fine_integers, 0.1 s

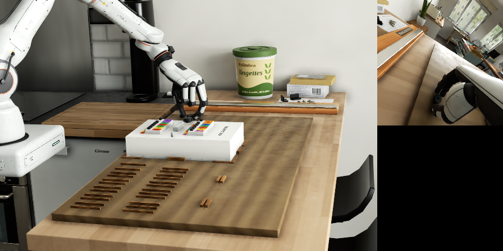R 516 475 39, 1 0 -100, 96 -27 1, 32, tips 20 40 176, 34 94 178, 9 94 178, -14 57 94, -30 55 84. Base. Camera 1034 -1577 544, -24 94 -25, 97 24 -4
51642,47523,3907,25074,18913,113,3218,2043,4022,17629,3379,9363,17790,926,9378,17813,-1383,5680,9381,-2990,5547,8427,0,0,0

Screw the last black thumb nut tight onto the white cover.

51619,47435,3521,25042,18868,106,2423,2142,4376,17680,3379,8867,17790,926,8786,17813,-1390,5671,9383,-3035,5632,8352,0,16,3
